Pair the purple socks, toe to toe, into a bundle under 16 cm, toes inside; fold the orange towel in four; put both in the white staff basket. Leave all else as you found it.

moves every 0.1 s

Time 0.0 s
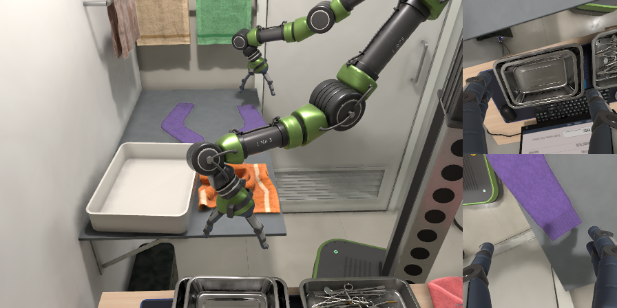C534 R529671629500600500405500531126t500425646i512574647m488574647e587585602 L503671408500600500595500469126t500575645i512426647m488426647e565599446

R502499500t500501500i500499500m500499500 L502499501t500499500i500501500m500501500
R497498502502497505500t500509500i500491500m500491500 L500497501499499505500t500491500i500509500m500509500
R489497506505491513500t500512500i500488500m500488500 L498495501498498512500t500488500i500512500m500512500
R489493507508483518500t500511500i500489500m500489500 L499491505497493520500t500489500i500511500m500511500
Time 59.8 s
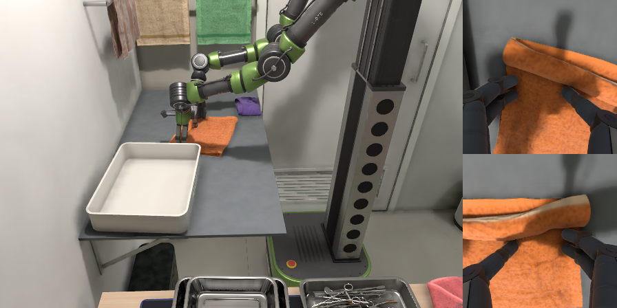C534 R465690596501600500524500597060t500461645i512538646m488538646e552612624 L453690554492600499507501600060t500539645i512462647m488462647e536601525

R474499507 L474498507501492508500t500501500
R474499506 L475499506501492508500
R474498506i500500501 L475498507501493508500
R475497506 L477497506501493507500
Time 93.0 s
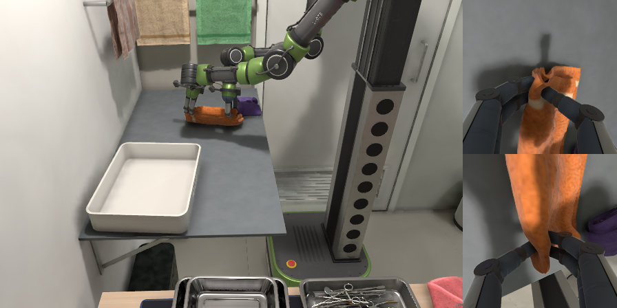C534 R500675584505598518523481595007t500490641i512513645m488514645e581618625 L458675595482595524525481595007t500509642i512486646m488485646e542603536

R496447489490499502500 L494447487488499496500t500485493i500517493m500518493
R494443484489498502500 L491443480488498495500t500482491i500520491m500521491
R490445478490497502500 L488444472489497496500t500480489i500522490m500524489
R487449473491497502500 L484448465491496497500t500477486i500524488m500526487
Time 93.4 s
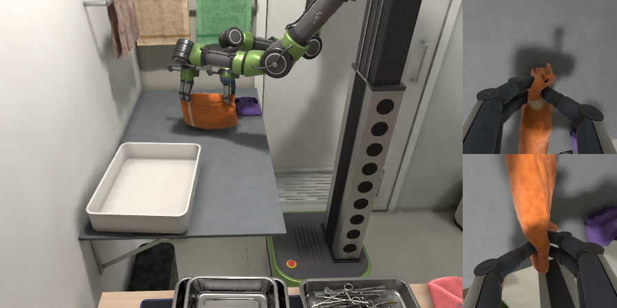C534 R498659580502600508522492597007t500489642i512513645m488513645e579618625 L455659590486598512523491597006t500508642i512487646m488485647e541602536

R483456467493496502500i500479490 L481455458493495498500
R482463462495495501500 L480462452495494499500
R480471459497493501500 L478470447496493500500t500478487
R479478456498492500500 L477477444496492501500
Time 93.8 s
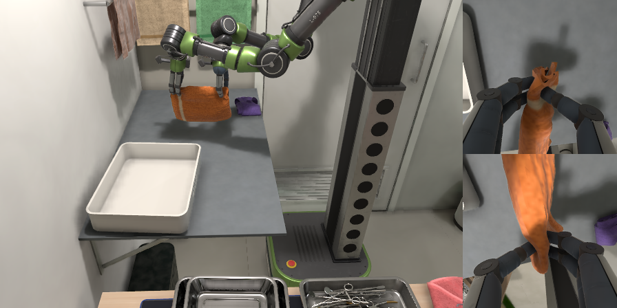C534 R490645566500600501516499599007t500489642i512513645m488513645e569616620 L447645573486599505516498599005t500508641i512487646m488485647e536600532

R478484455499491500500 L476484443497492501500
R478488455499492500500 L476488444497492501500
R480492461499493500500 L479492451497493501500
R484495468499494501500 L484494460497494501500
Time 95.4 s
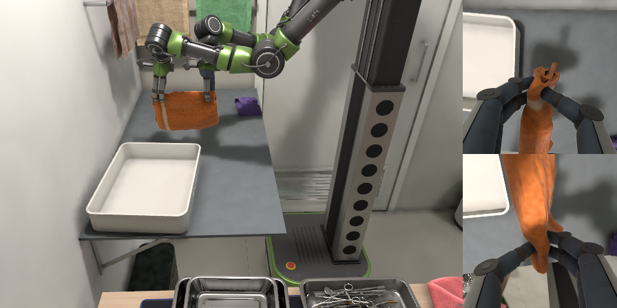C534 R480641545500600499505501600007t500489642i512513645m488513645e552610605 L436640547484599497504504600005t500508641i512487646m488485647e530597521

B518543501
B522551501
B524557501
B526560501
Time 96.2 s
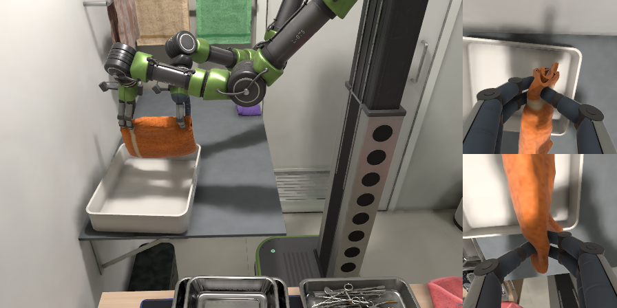C534 R463641500500600500504500600007t500489642i512513645m488513645e535610561 L419641502484599498504503600005t500508641i512487646m488485647e513598478

B512526500
B506513500
hold
hold
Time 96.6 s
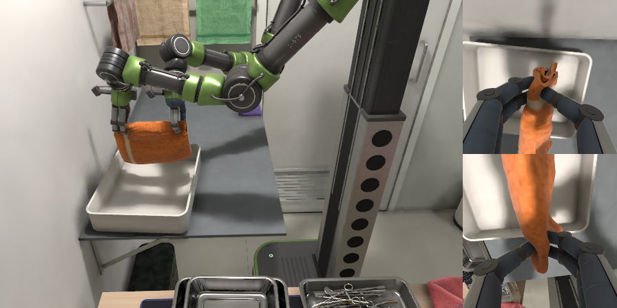C534 R460641493500600500504500600007t500489642i512513645m488513645e532610554 L416641495485599498504503600005t500508641i512487646m488485647e511598470

hold
hold
hold
hold
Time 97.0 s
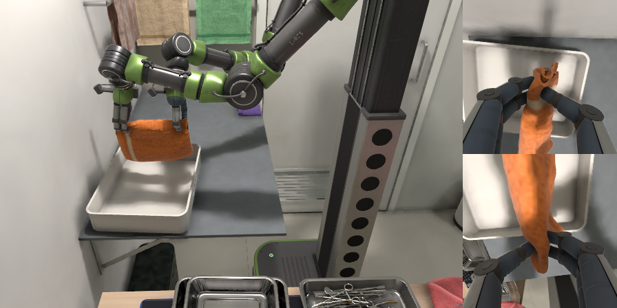C534 R461641494500600500504500600007t500489642i512513645m488513645e532610554 L417641496484599497504503600005t500508641i512487646m488485647e511597471

hold
hold
hold
hold
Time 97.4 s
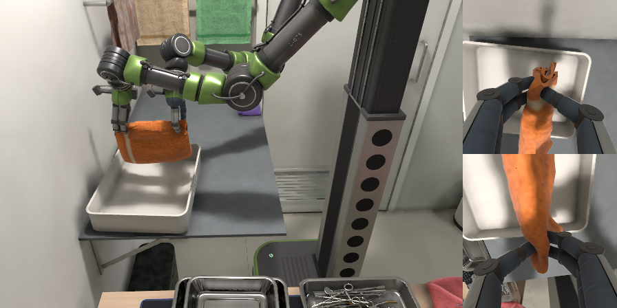C534 R460641493500600500504500600007t500489642i512513645m488513645e532610554 L417641495484599498504503600005t500508641i512487646m488485647e510597470

hold
hold
hold
hold
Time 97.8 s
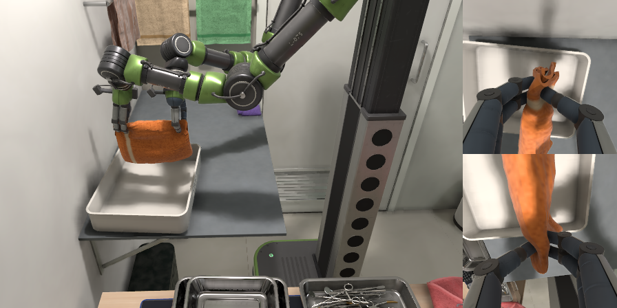C534 R460641494500600500504500600007t500489642i512513645m488513645e532610554 L417641495484599497504503600005t500508641i512487646m488485647e510597471

R501499500
hold
hold
hold
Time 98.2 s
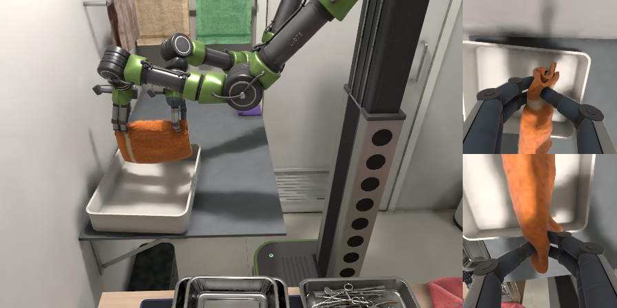C534 R460641494500600500504500600007t500489642i512513645m488513645e532610554 L417641495484599497504503600005t500508641i512487646m488485647e510597470

hold
hold
hold
hold
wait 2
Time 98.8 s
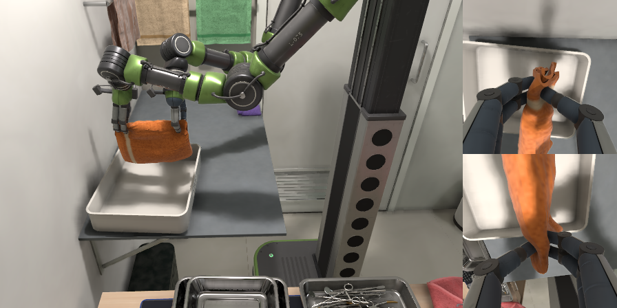C534 R460641493500600500504500600007t500489642i512513645m488513645e532610554 L417641495484599497504503600005t500508641i512487646m488485647e510597470

hold
hold
R500503496 L500503496
R499508491 L499508491500500501500
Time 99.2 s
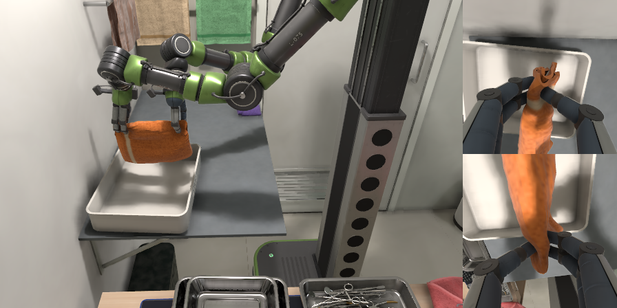C534 R460641493500600500504500600007t500489642i512513645m488513645e532610554 L417641495484599497504503600005t500508641i512487646m488485647e510597470

R498516483 L498516482500500502500
R498524476 L498524476500500503500
R498532473 L498532472500500504500
R498538472 L499538472500500504500
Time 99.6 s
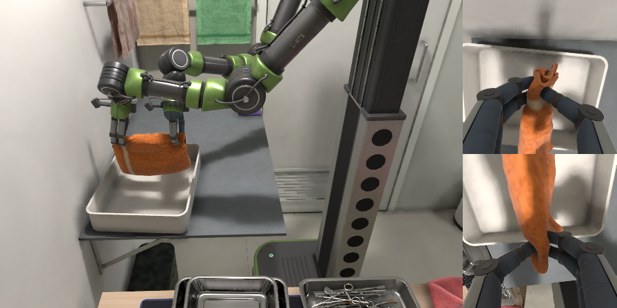C534 R459650485500600500504500600007t500489642i512513645m488513645e531609551 L415650487481598498504503600005t500508641i512487646m488485647e512599467

R499541474 L499541474
R500542475499500501500 L500542475499499502500
R501541475498500501500 L500541475497499502500
R501540472498500502500 L500539472496499502500
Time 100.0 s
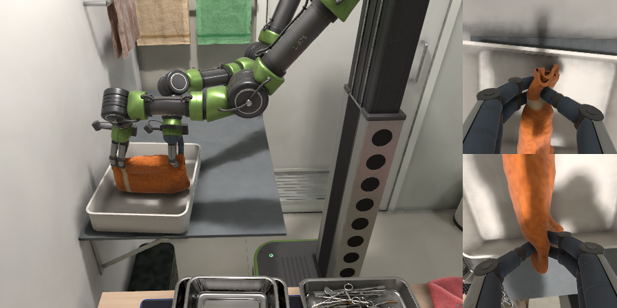C534 R458662477500600500504500600007t500489642i512513645m488513645e529606547 L415663479479598497503504600005t500508641i512487646m488485647e513599464

R501538470498500503500 L500537470495500503500
R500536467498500504500 L500535468495500503500
R501536465497500504500 L500535466496500503500
R501535465497500505500 L500534466497499503500
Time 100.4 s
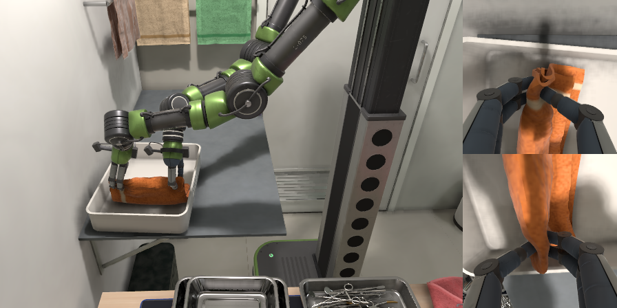C534 R458675466497600498504502600007t500489642i512513645m488513645e525602540 L414675468476597492503509599005t500507641i512487646m488485647e511598461

R501532468497500505500 L501531468
R501527473498501505500 L501527473499500502500t500481490i500522489m500524489
R501519482 L501518481500500502500t500486494i500518492m500519492
R502511490499501503500 L501510490t500489496i500515494m500517493
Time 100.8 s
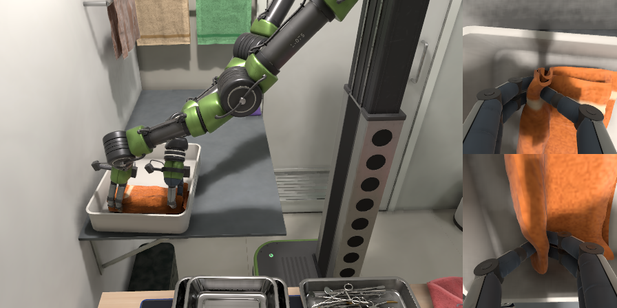C534 R457686456492600496505504600007t500489642i512512645m488512645e520594531 L414686458474596491503510599005t500508641i512486646m488485647e507594456

Rt500514493i500489495m500489495 Lt500497499i500507496m500509496
R502499500499500501500t500493501i500507500m500507500 Lt500514503i500492499m500493499
R502497502t500478503i500520502m500520502 L502496501t500526505i500482500m500483500
R502495502t500476503i500521501m500521501 L501494501t500526504i500481500m500481500
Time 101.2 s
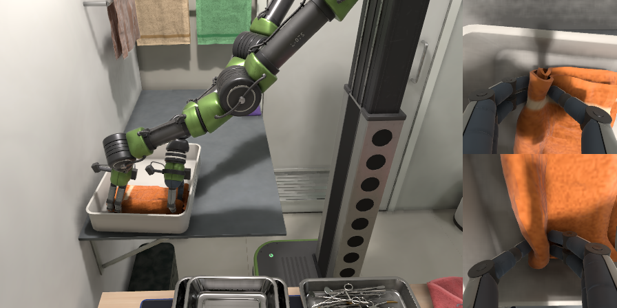C534 R457686455491599496506505600030t500476644i512523646m488523646e519593529 L414686457473596491502510599033t500525645i512475646m488475647e506594456

R501491502499500499500t500479502i500517501m500520501 L502491501t500519501
R501484502499500498500t500492500i500507500m500514500 L501485501501500500500t500512500i500494500m500494500
R500472504499500496500t500499500m500506500 L502474501502501499500t500504500
R501460508499500495500t500502500m500498500 L502461501503501499500t500503500i500495500m500496500
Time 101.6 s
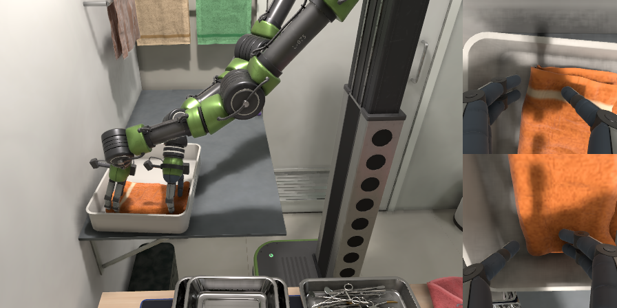C534 R457682455493600495506506600056t500463645i512534646m488539646e521595532 L414682457474596492503509600056t500539645i512466646m488466647e509596456

R503450519500500495500 L502451501t500505500i500491500m500491500
R505446531502500496500t500495500i500506500m500502500 L504446501
R511451547503500497500t500486500i500514500m500512500 L507445499
R517459559504500498500t500478500i500522500m500521500 L513448497
